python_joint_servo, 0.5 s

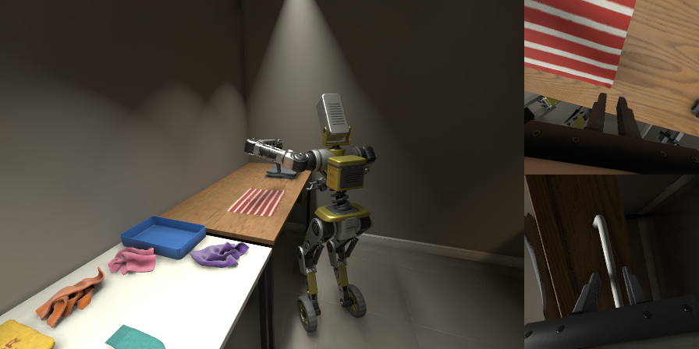R joints 54 34 -91 55 -142 -17 -64, 633 -178 736, 75 55 -36, -21 -31 -93, 35. L joints 114 53 -109 109 -72 84 -68, 410 214 981, -4 -7 -100, 86 -51 0, 18. Torso joints 378. Base. Camera -1048 721 1430, 93 -24 -29, -26 -97 -3
right.servo_j([0.938, 0.602, -1.597, 0.957, -2.471, -0.298, -1.125])
right.gripper.move(0.035)
left.servo_j([1.993, 0.920, -1.908, 1.900, -1.252, 1.466, -1.186])
left.gripper.move(0.018)
torso.move(0.378)
base.move(0.000, 0.000, 0.000)

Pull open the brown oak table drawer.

right.servo_j([0.954, 0.558, -1.622, 0.894, -2.475, -0.314, -1.099])
